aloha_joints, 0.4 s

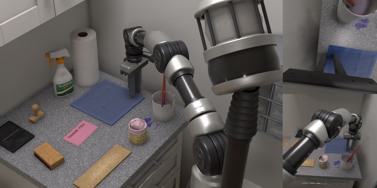R joints 33 66 2 48 -2 67 -31, 592 -362 929, 0 1 -100, 1 100 1, 29. Torso joints 263. Camera -378 891 2149, 47 -63 -61, -81 -59 -1
[0.584, 1.147, 0.040, 0.837, -0.031, 1.162, -0.547, 0.23, 0.263]

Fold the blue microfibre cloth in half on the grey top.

[0.572, 1.147, 0.033, 0.864, -0.038, 1.126, -0.535, 0.17, 0.263]
